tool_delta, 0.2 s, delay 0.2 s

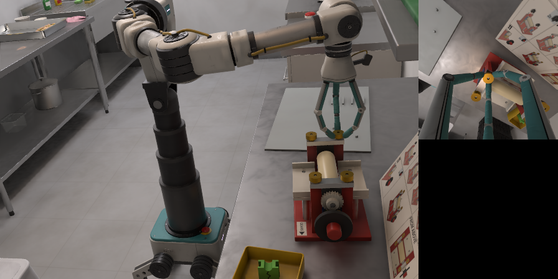R 250 554 1021, 0 100 0, -14 0 -99, 21, tips 0 -17 198, 15 9 199, -14 9 199. Base. Camera 727, -6 46 89, 99 13 0

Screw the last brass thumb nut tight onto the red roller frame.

R502499500500499620485t500513496i479488491m519486492 B500500500
